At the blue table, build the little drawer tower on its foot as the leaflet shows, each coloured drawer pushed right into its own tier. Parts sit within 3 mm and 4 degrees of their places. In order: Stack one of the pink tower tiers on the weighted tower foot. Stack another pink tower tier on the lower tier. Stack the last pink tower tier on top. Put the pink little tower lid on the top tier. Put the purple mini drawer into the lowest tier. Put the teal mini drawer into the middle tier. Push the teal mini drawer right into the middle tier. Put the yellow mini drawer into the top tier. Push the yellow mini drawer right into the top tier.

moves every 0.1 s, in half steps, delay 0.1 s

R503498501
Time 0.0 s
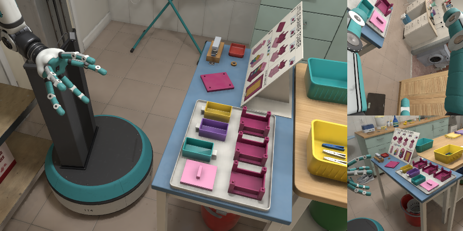C547 R437649416580529447446495416158t500410647i585472647m553573647r447573647l415472647e388529451

B500498500
B500492500
B499484500
R501502497 B499476500
B499469500
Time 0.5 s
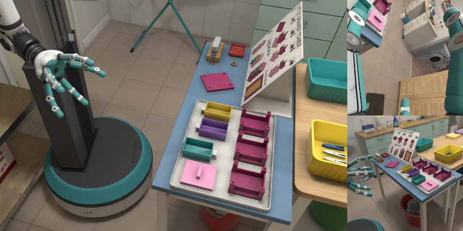C547 R436649410580529447446495416158t500410647i585472647m553573647r447573647l415472647e387529444

B498463500
B498458500
B498453500
B498449499
B497447499
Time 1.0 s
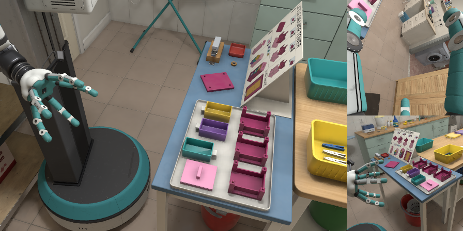C547 R434649386580529447446495416158t500410647i585472647m553573647r447573647l415472647e384529420

B497445500
B498444500
B498445500
B497447500
B497449500
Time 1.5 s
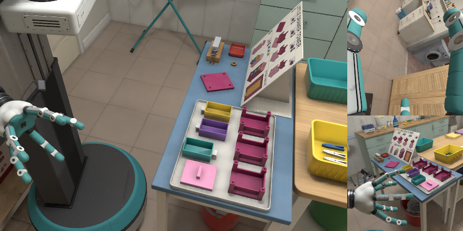C547 R431649355580529447446496416158t500410647i585472647m553573647r447573647l415472647e381529390

B498453500
B499458500
B499464500
B498470500
B499477500
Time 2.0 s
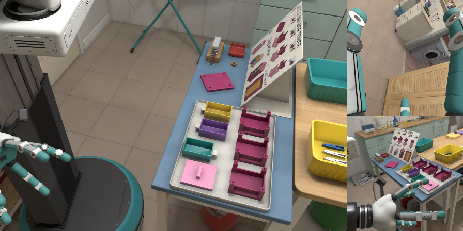C547 R428649332580529447446496416158t500410647i585472647m553573647r447573647l415472647e379529368

B499484500
B499492500
hold
hold
hold
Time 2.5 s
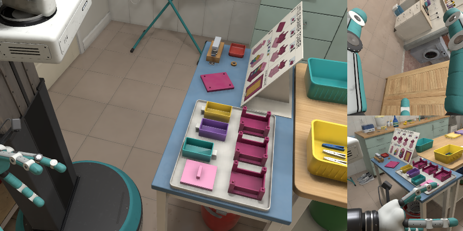C547 R428649329580529447446495416158t500410647i585472647m553573647r447573647l415472647e378529363

hold
hold
hold
hold
R503500503
R515502505499492503500t500504500i496501500m498497500r502497500l504501500
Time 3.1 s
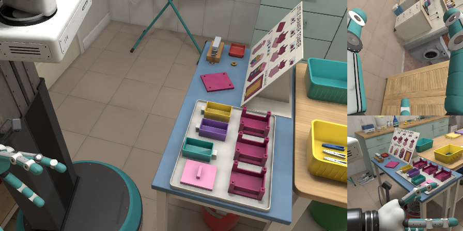C547 R428649328580529447446496416158t500410647i585472647m553573647r447573647l415472647e378529363

R532508509497482508500t500507500i493502500m496494500r504494500l507502500
R559518518493466514500t500510500i491503500m494492500r506492500l509503500
R583526529488450518500t500510500i491503500m494492500r506492500l509503500
R595532540483438522500t500508500i490503500m494492500r506492500l510503500
R598540547478428526500t500506500i490503500m494492500r506492500l510503500
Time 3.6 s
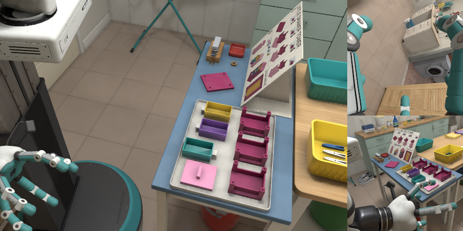C547 R443654334589536471476484404139t500423647i574476647m546563647r454563647l426476647e391530358

R594544553474422527500t500505500i490504500m494491500r506491500l510504500
R589544557470420527500t500506500i490504500m494491500r506491500l510504500
R582546554467418524500t500507500i490504500m494491500r506491500l510504500
R574546550466418522500t500507500i489503500m493491500r507491500l511503500
R567544544462418519500t500508500i490503500m494492500r506492500l510503500
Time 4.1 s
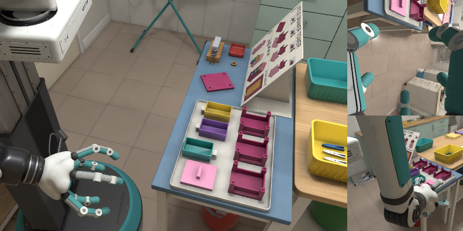C547 R467668350578557525552461424111t500432647i559481647m537550647r464550647l441481647e419532356

R565542539459418516500t500508500i496501500m497497500r503497500l504501500
R564540531458420513500t500509500i497501500m498497500r502497500l503501500
R566536525458420508500t500504500i499500500m500499500r500499500l501500500
R572532519457420506500t500505499i487504498m492489498r508489498l513504498
R577528515456420503500t500501500i499500500m499499500r501499500l501500500
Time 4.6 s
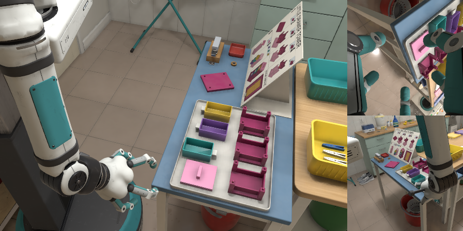C547 R484680359540580545589454503094t500443647i551483647m532544647r468544647l449483647e446534363

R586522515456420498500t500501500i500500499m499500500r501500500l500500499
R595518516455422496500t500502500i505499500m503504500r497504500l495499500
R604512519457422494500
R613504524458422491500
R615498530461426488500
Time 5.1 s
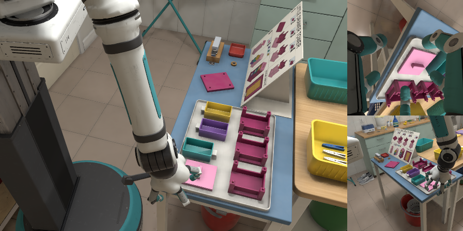C547 R511686363513595528553470579090t500446647i550484646m531542646r469542646l450484646e469537380

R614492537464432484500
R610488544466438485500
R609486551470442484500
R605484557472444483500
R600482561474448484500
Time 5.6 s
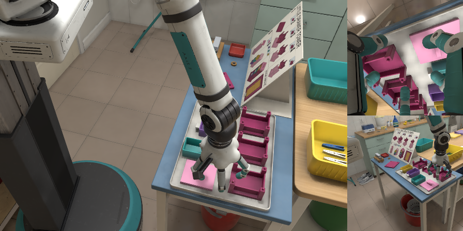C547 R543684375517599504491497600090t500447647i550484646m531543646r469543646l450484646e482538399

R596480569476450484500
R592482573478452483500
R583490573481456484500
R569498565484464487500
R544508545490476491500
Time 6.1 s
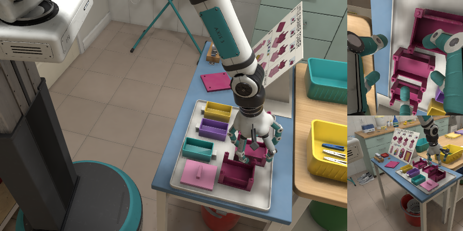C547 R569681394531595494449522583090t500447647i550484646m531543646r469543646l450484646e488541414

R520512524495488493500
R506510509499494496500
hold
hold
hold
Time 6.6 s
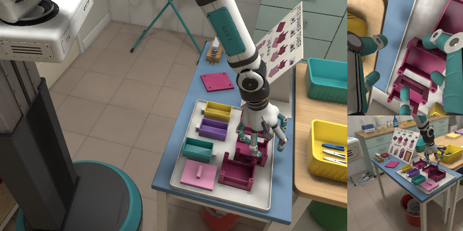C547 R573683399535593494442527577090t500447647i550484646m531543646r469543646l450484646e490544416

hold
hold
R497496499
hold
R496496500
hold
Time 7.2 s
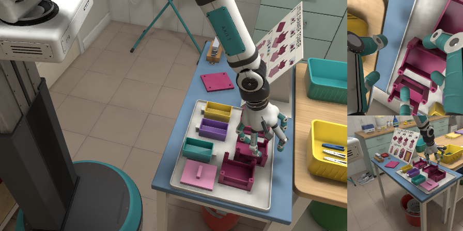C547 R573683399535593494442527577090t500447647i550484646m531543646r469543646l450484646e490543415

R497498499
hold
R501504502502500506500
R507516508505500513500
R510526515506500521500
R509532518505498528500
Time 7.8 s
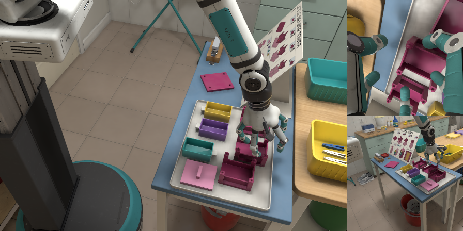C547 R574686401528596496441521578090t500447647i550484646m531543646r469543646l450484646e492549416

R504532516506498532500
R498532516504500531500
R494534511501502525500
R494540507502500516500
R494540502501500508500t500503500i497501500m498497500r502497500l503501500
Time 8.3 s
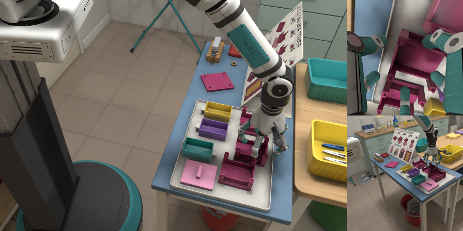C547 R574696405502600500437501578090t500447647i550484646m531543646r469543646l450484646e496569418

R496532500t500507500i494502500m496495500r504495500l506502500
R497520499t500510500i491503500m494492500r506492500l509503500
Rt500511500i489503500m493491500r507491500l511503500
Rt500502500i497501500m498497500r502497500l503501500
Rt500506498i491502498m495493498r505493498l509502498
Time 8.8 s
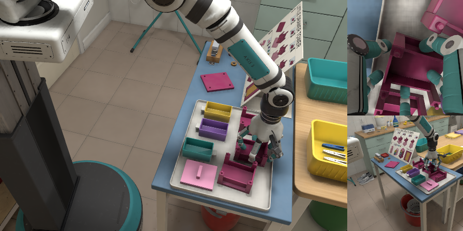C547 R574702405500600500437500578069t500458647i541487646m525534646r475535646l459487646e496574418

Rt500509497i486504496m493490496r508489496l513504496
Rt500511497i485505496m492488496r509487496l515505496
Ri485504496r509487496l511504497
Rt500506498i484504495m497497499r508486495l509504497
Ri483503495r508485495
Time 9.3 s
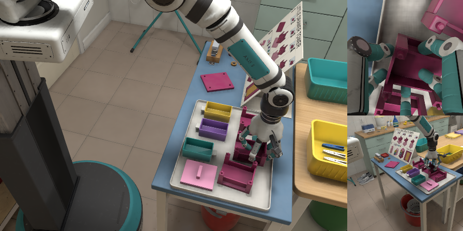C547 R574702405500600500437500578056t500462645i541489646m517523642r477535646l465488645e496574418

Rl508504497
hold
R498490501l507505497
R498478501
R500456500l507505498
R499434503
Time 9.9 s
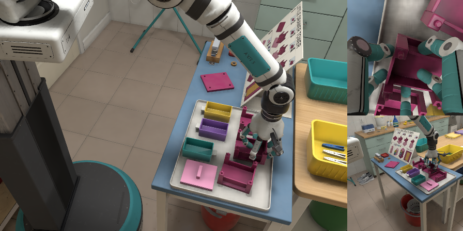C547 R574697405500600500437500578056t500462645i540488646m516523642r477535646l465489645e496570418

R498418518500498500500t500505499
R495414541500494500500
R489430569500490500500i483504495
R481460594501486502500l507505497
R477486610501484502500
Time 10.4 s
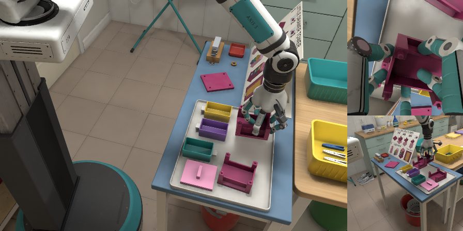C547 R572679420500600500432500573056t500462645i540489646m516523642r476535646l465489645e494551426

R476500619501484502500l507506497
R475504620501482502500r509485495
R474504618501482502500
R474504618501482502500l507505498
R476504619502482499500
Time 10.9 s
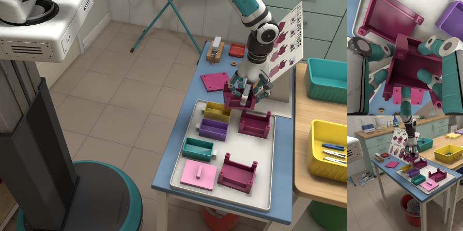C547 R565680454499600499420500561056t500463645i540489646m516523642r477535646l465489645e492547444

R476504619502482499500
R476502619501482502500
R478506618501482502500
R480510618500482500500l506506497
R479522605500484500500
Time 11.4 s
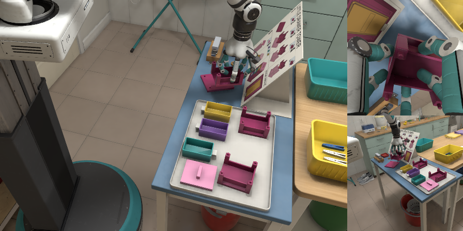C547 R559683488499600498411500546056t500463645i540489646m516523642r477535646l465489645e489551462

R481542581503488501500i483505495
R487548548503492501500l506505498
R493540520502496499500r508485495
R495524504t501504499
R497508499t501504499
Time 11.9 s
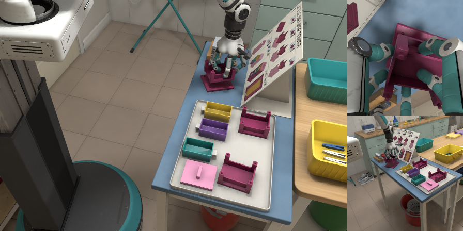C547 R556694500498600499408499539056t500463645i540489646m516523642r477535646l465490645e488562469

Rt501504499
Rt501504499
R497498497t501504499i483505494l506506498
R497504497t501504499r508484495
R497514497498502501500t501504499
R497520497t501504499r507485495
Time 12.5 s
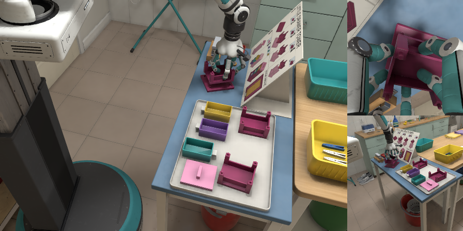C547 R556695500498600499408499540056t500463645i540489646m516523642r477535646l464490645e489564469

R497522497t501504499r508485495
R499518496t501504499
R497512497t501504499
R497508497t501503499
Rt501503499i484504495l506506498
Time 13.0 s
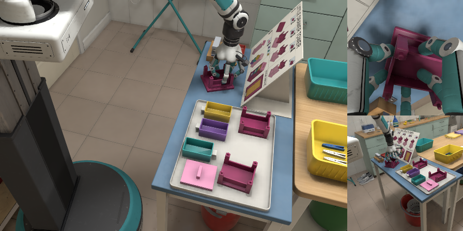C547 R556701500498600498408499540056t500463645i540489646m516523642r476535646l464490645e489568469

Rt501503499
Rt501503499
Rt501503499
Rt500502499i491502498r504492498l503503499
Rt500499500i499500500r500499500l500500501
R497498499i501500500m500501500r500501500l499500500
Rt500499500m501501500
Rt500499500m501502500r500501500l499500500
Rt500498500i501500500m501502500r499501500l498500500
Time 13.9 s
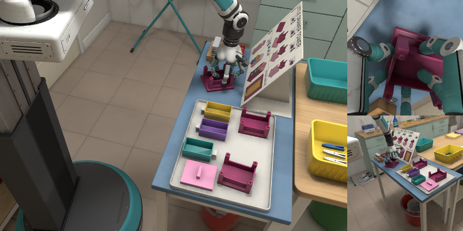C547 R556701500498600498409499540059t500462645i542489646m517524642r475537646l463489645e489568469

Rt500495500i504498500m504505501r497504500l494498500
Rt500491501i508496500m509512503r495505500l490496500
Rt500492501i506496500m510512503r496504500l492497501
Ri502497500m508510503r498501500l495498501
Rr500499500
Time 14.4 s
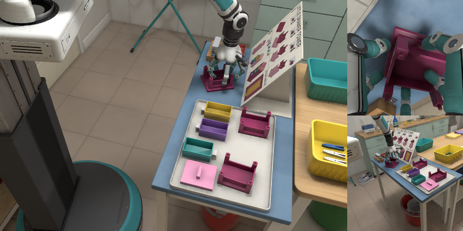C547 R556701500498600498408499540079t500452646i549485646m526536646r471542646l454486646e489568469

R497488497t500499500i498500500m502503501r500498500l499499500
R497474497500502500500
R501454491t500496500i502499500m503504500r498502500l496498500
R503434481500502500500t500495500m503504500
R511432457501504497500
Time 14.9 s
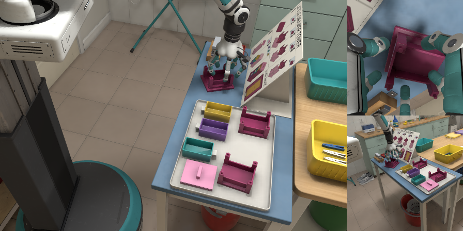C547 R556691498498600498409499541086t500449646i549484646m530541646r470541646l451484646e488560468

R516446422504508494500
R519466396503512492500
R517482381503512490500
R514494378502512488500
R509496378502514488500
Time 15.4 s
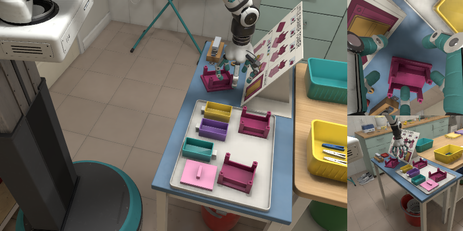C547 R562683471506600501414505551089t500447646i550484646m531543646r469542646l450484646e490546453

R507494377502514488500
R504494376500514489500
R502494374499514487500
R498494376499514487500
R496492377497514488500
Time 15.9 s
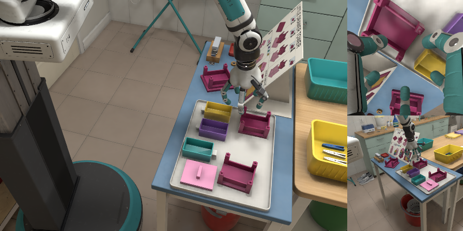C547 R564682436518598501423513562089t500447646i550484646m531543646r469542646l450484646e490540434

R494492377496514489500
R494492377496514489500
R493490376496514489500
R490490377496514489500
R488492378496514489500
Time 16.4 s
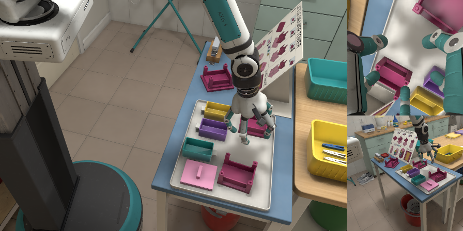C547 R564680402528596495434523571089t500447646i550484646m531543646r469542646l450484646e487537417

R486498383494514491500
R481508393494514491500
R483516419495510493500
R489522455497504497500
R494518481497502499500
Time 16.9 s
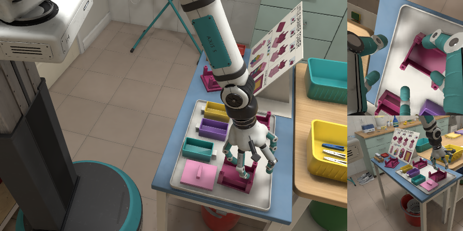C547 R560684377533594488443530576089t500447646i550484646m531543646r469542646l450484646e485541404

hold
hold
R498498501
hold
R501506502502502506500
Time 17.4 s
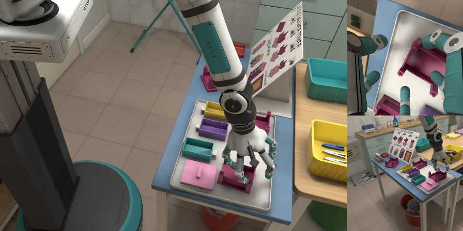C547 R560685376533594487443530576089t500447646i550484646m531543646r469542646l450484646e485542404

R502518506509506518500
R500530511514510531500
R496536517517512538500
R493540516516510535500
R492546512510506524500
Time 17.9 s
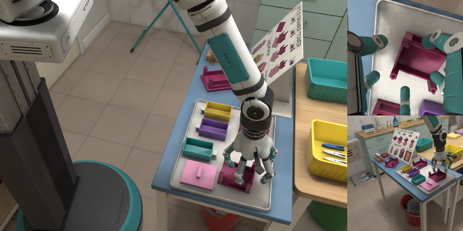C547 R560694380506600498445505583089t500447646i550484646m531543646r469542646l450484646e490556404

R492544507505504513500t500503500i497501500m498497500r502497500l503501500
R496536501t500507500i494502500m496494500r504495500l507502500
R497522499t500510500i491503500m494492500r506492500l510503500
R497508499t500511500i489504500m493491500r507491500l511503500
Ri493502500m496494500r504494500l507502500
